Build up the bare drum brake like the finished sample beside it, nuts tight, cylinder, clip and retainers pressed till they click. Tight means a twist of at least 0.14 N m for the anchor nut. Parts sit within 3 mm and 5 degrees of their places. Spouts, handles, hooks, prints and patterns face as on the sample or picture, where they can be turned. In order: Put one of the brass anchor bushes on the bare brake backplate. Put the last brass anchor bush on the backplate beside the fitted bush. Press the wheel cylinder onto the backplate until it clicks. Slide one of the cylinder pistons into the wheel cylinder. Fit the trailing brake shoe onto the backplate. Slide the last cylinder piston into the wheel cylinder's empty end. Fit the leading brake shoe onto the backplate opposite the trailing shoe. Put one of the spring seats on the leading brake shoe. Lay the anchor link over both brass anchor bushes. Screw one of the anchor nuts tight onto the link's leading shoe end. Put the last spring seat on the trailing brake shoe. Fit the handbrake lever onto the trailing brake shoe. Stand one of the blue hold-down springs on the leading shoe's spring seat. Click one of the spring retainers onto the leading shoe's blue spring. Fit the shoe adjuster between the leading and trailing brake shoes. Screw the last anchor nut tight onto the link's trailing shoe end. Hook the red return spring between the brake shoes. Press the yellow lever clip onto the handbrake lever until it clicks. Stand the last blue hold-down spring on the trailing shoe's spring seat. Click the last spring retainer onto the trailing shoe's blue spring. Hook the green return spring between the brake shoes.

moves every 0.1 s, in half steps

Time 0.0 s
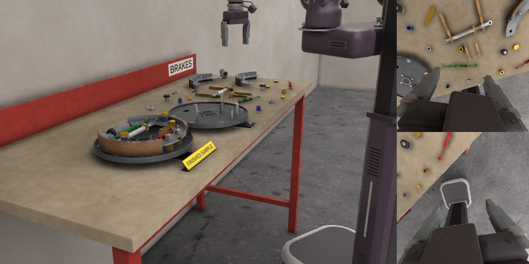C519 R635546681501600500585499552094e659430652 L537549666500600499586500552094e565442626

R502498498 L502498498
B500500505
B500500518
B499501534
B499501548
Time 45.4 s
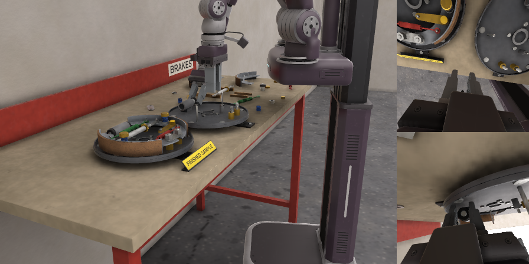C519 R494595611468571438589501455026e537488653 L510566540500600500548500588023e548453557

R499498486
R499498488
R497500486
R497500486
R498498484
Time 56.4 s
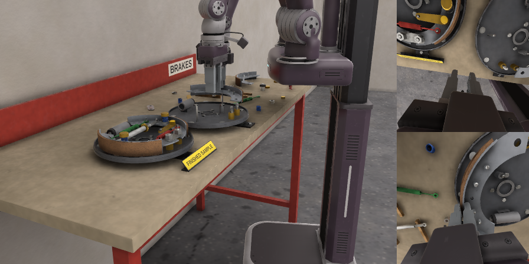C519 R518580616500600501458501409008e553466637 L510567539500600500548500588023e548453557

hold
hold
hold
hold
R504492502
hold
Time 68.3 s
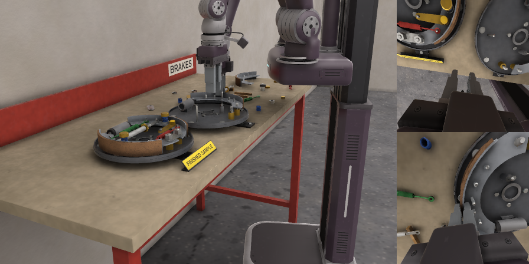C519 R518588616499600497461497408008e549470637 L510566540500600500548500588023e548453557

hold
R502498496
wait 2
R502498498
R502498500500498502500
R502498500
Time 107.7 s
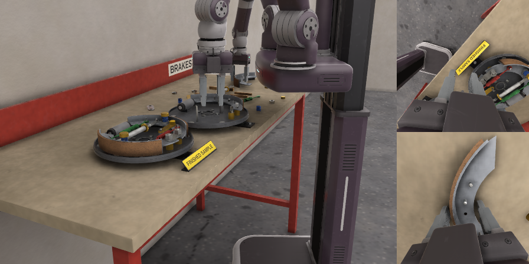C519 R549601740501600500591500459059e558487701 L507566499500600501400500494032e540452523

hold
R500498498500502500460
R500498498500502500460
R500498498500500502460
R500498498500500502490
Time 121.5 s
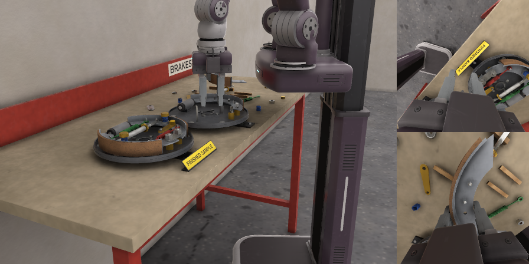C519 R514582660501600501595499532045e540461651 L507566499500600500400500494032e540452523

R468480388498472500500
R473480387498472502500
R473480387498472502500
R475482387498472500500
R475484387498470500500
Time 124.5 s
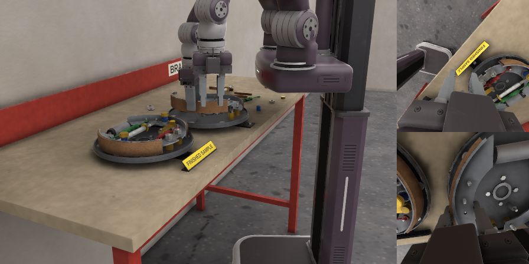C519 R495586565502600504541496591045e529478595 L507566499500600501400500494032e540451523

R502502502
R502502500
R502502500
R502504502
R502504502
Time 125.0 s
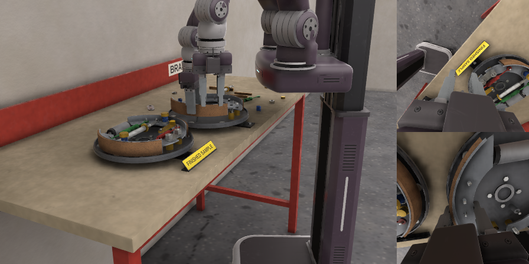C519 R495589565502600504541496591045e528480595 L507566499500600501400500494032e540451523

R502504500
R502502500
R502502502
R502504502
R502504500
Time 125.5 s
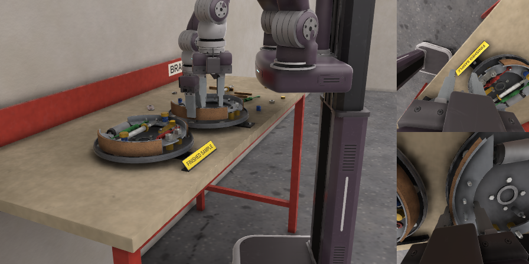C519 R495592565502600504541496591045e528482594 L507566499500600501400500494032e540451523

R502504500
R502504502
R502502502
R502502502
hold
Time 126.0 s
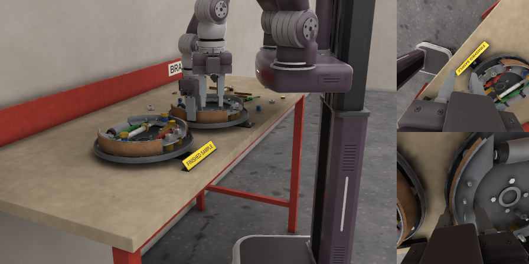C519 R495594565503600505541495591045e527483593 L507566499500600501400500494032e540451523

R502498500
hold
hold
R502500500498500500510
R502494500500500500506
R502476502
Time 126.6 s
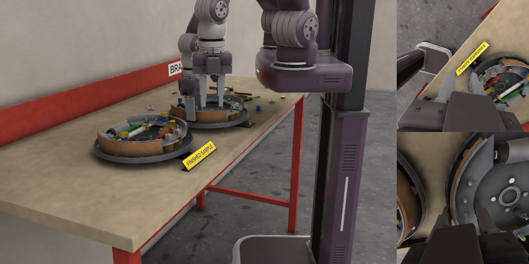C519 R495593564503600505541494591051e527484593 L507566499500600501400500494032e540452523

R502454502
R502432504
R503422512500502500500
R494446546500512500500
R484478583500524500489
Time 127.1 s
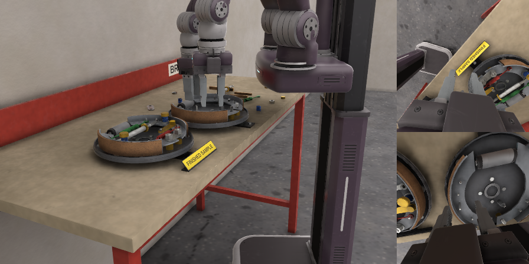C519 R493578571503600504547495588051e531473599 L507566499500600501400500494032e540452523

R480498607500532500500
R479508617500536500500
R476512620500536500500
R478514620500536502500
R479514619500536502500
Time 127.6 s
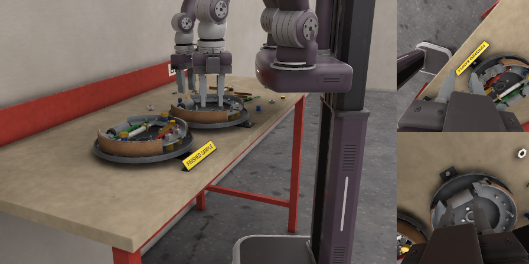C519 R487580602503600501573497568040e527468616 L507566499500600501400500494032e540452523

R478514620502536502500
R478514620502536502500
R478514620502534502500
R478514620502534500500
R476514620502536502500
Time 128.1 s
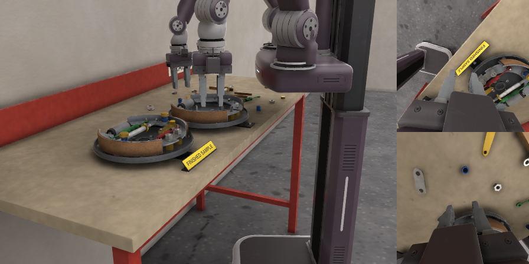C519 R482584632503600500590497543040e521470634 L507566499500600501400500494032e540452523

R476512620502536502500
R478512620502536502500
R476510620502536502500
R476510620502536502500
R478510620502536502500
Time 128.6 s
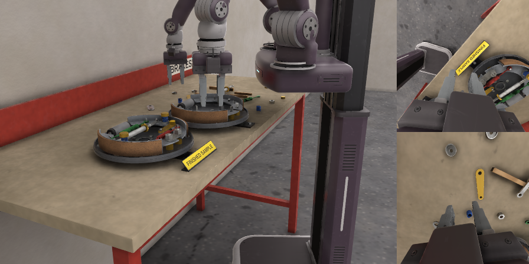C519 R475587667501600499600499507040e517475653 L507566499500600501400500494032e540452523

R479510619502536502500
R479510613504534502500
R482512601502532502500
R487514575502524502500
R491514547502512500500
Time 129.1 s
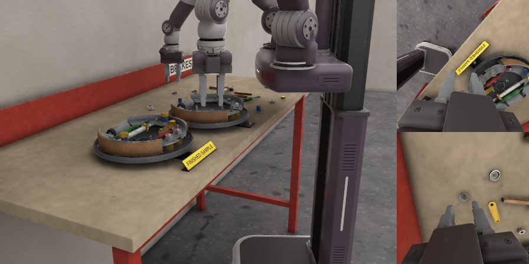C519 R470591693500600499598500480040e515485668 L507566499500600501400500494032e540452523

R496508524502504500500
hold
hold
hold
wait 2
R502500500
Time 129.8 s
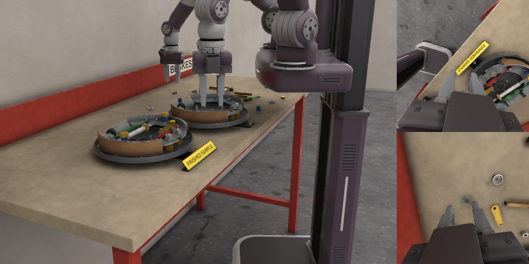C519 R470592695500600500598500479040e514487670 L507566499500600501400500494032e540452523

hold
hold
hold
R506518497
R511540491502502500500
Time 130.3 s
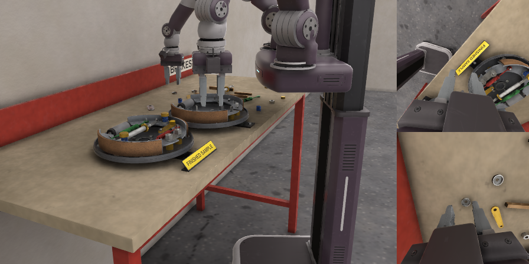C519 R471595694500600500598500479040e514488670 L507566499500600501400500494032e540451523

R511548489
R509544491
R504532496
R502518498
R502508500
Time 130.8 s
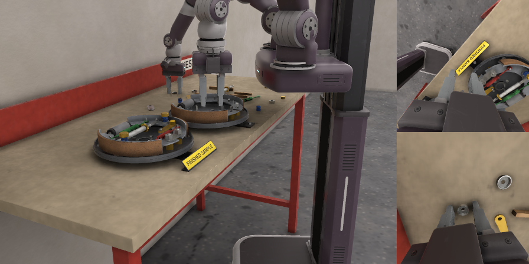C519 R472604693500600500598500478040e512494670 L507566499500600501400500494032e540451523

hold
R502500500500500502460
hold
hold
hold
hold
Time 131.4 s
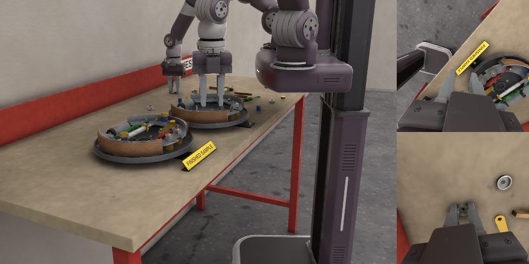C519 R472604693500600500598500478023e512494670 L507566499500600501400500494032e540452523

hold
R502478498
R505456488
R512448457500502500500
R519454423500504500500
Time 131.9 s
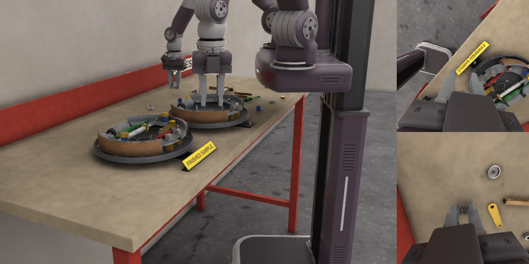C519 R473596686499600501597501477023e514487667 L507566499500600501400500494032e540452523

R521464402500504498500
R525474390498504498500
R525482386498504500500
R525484384498504500500
R525484384496504498500
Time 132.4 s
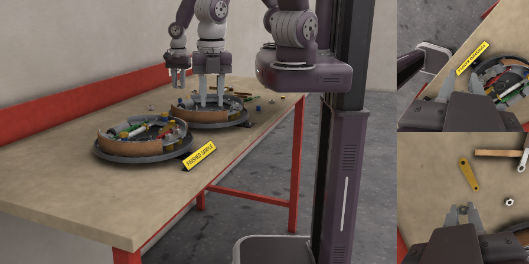C519 R478590659499600502597501474023e518475649 L507566499500600501400500494032e540452523

R525482384496504500500
R527480384498504500500
R527478384498504500500
R525480386498504500500
R525484386496504498500
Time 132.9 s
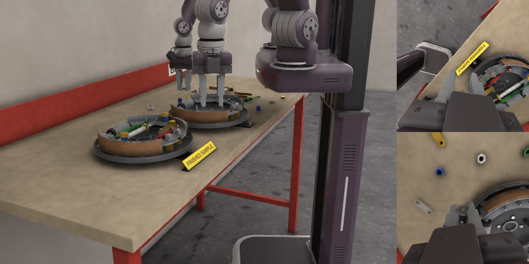C519 R484585627499600502595502470023e523469631 L507566499500600501400500494032e540452523

R525486384496504498500
R525488384498504500500
R525490384498504500500
R527492384496504500500
R525492384496504500500
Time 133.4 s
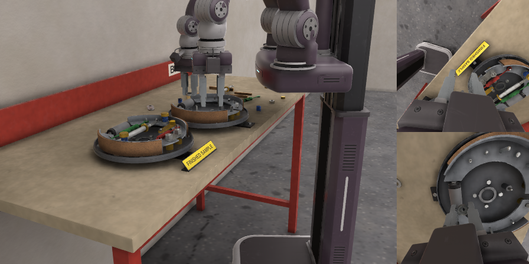C519 R491582592499600501594501466023e528469614 L507566499500600501400500494032e540452523

R525492384498504498500
R525494390498504498500
R524496400496504500500
R517502425
R510506455498502500500
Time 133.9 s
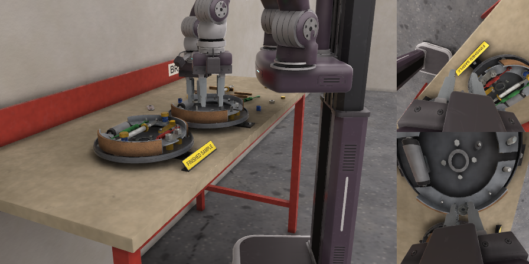C519 R495582567500600501593500463023e531473599 L507566499500600501400500494032e540451523

R506506478
hold
hold
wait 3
R502498504
hold
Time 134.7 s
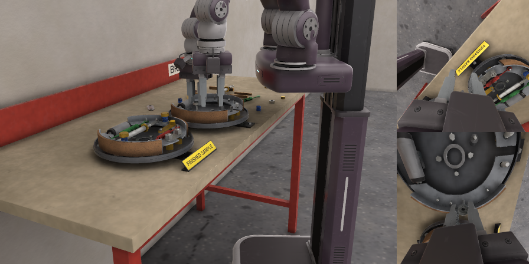C519 R496583565500600500593500463023e531474598 L507566499500600501400500494032e540452523

R502498502
hold
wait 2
R504500502502498500500
hold
hold
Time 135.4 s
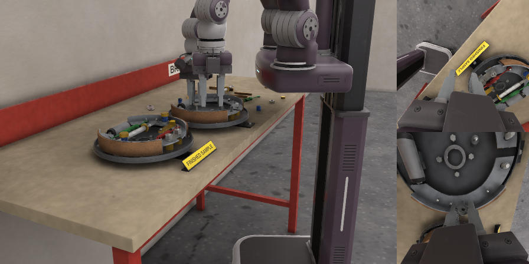C519 R496583565500600501593500464023e531475597 L507566499500600501400500494032e540452523

R502500500
R502504502
R502508502
R502510502
R502508502
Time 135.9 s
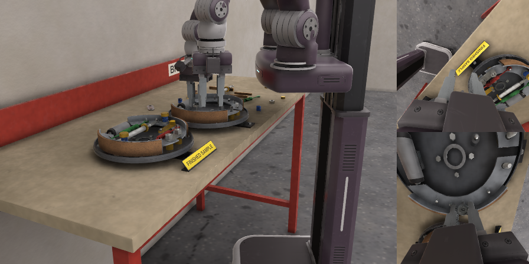C519 R496585565500600501593500464023e531476597 L507566499500600501400500494032e540452523

R502508502
R502510502
R502510502
R502508502
R502508502
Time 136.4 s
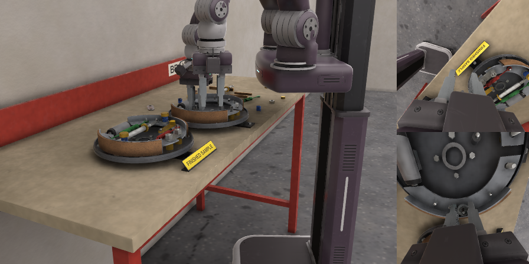C519 R496588565500600501593500464023e530478596 L507566499500600501400500494032e540452523

R502508502
R502508502
R502508502
R502510502
R502510502
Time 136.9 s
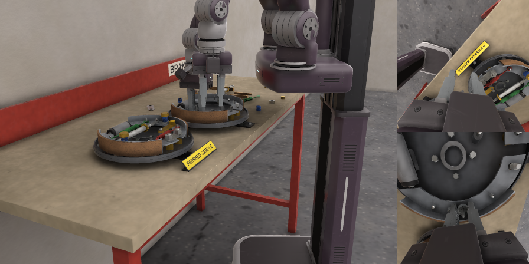C519 R496590565500600501593500464023e529479595 L507566499500600501400500494032e540451523

R502508502
R502506502
hold
hold
R502502502500500500510
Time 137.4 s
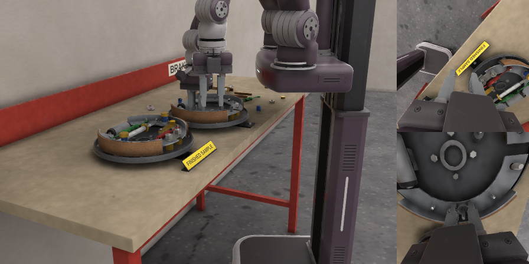C519 R496591565500600501593501464023e529480595 L507566499500600501400500494032e540452523

R502496502500500500505
R502476500
R500454504
R494444516500498500500
R483444533500494500500
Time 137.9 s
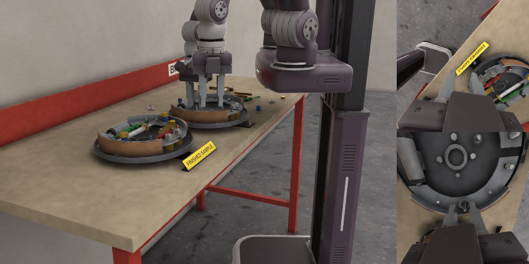C519 R495583567500600501593501464028e531475598 L507566499500600501400500494032e540452523

R460470558500486500500
R442500583500480500512
R435514594500480500500
R433518596500480500500
R433518596502478502500
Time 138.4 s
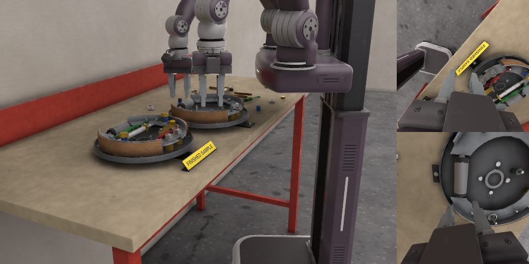C519 R480582588500600500598500480040e523474610 L507566499500600501400500494032e540452523

R435518596502478502500
R435518596500478502500
R433518596500478502500
R432514598502478502500
R433512596502478502500
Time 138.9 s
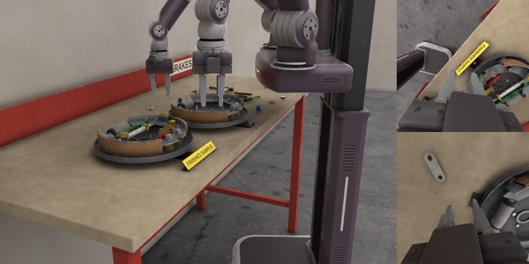C519 R462587614500600500600500501040e511481624 L507566499500600501400500494032e540451523

R435512592502478502500
R441516587502480502500
R456516566500486502500
R472514542500492502500
R488508519502496502500
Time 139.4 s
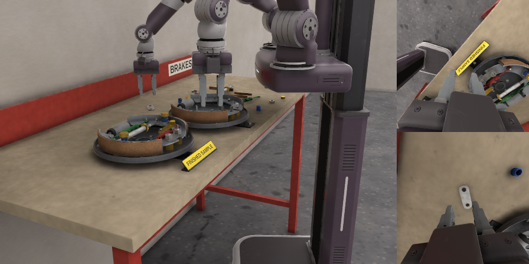C519 R448591634500600499599500517040e503491635 L507566499500600501400500494032e540451523

R497502506
hold
hold
R508518499500498500500
R515540495500496500500
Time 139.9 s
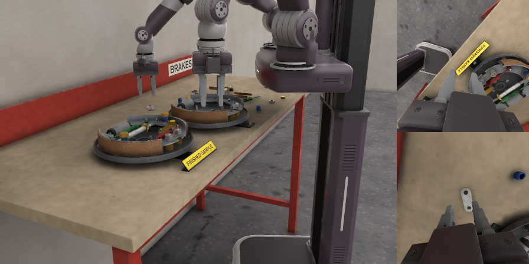C519 R448593634500600500598500518040e503492635 L507566499500600501400500494032e540451523

R516548496500494500500
R514544497500494500500
R508534499
R504520500
R502510500
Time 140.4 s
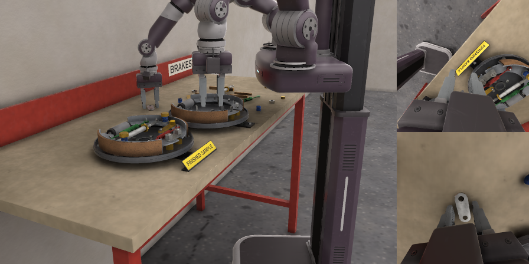C519 R451604633500600500598500521040e501498635 L507566499500600501400500494032e540451523

R502502500
hold
R502500500500500500460
hold
hold
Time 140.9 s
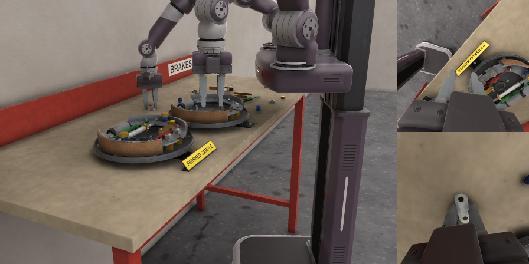C519 R451604633500600501598499522025e501498634 L507566499500600501400500494032e540452523

hold
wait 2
R502486500
R502470500500500500500
R502452500
R502442500
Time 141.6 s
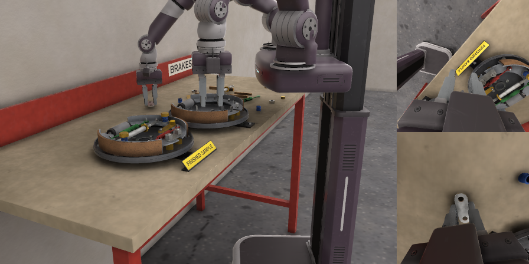C519 R451599633500600501598500522025e503494634 L507566499500600501400500494032e540451523

R504450502
R502466502
R500482502
hold
R502498500
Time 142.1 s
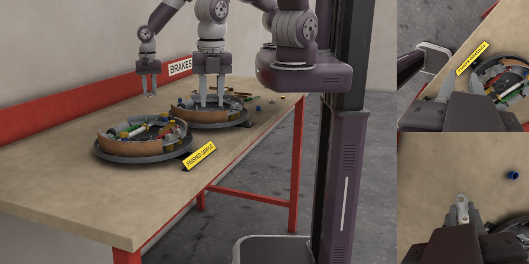C519 R451591633500600501598499521025e505489634 L507566499500600501400500494032e540452523

hold
hold
hold
B496502500
B484506500
B470511500
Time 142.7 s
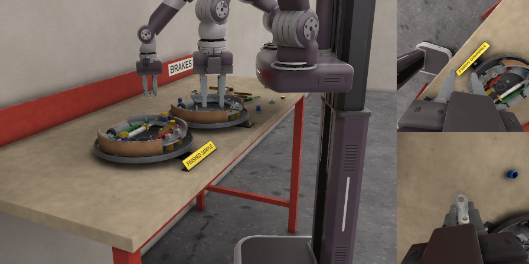C519 R452591633501600500598499521025e508489633 L508566499500600501400500494032e543451521

B460515500
B458516501
B464513501
B478508500
hold
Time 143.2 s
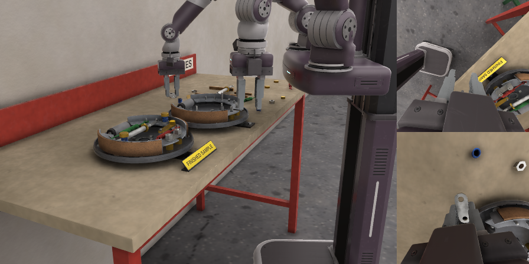C519 R474590622500600501598500522025e526489625 L530566488499600501400499494032e561452513

hold
R493504505
hold
hold
hold
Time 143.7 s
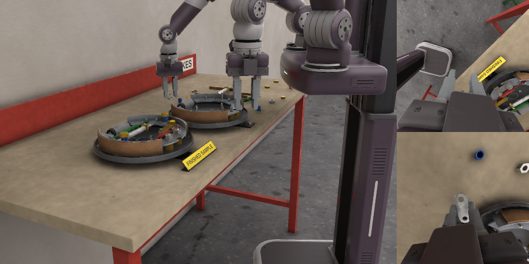C519 R472591624500600501598499522025e526489625 L528566489500600501400500494032e561451513

hold
hold
hold
hold
R511478495500502500500
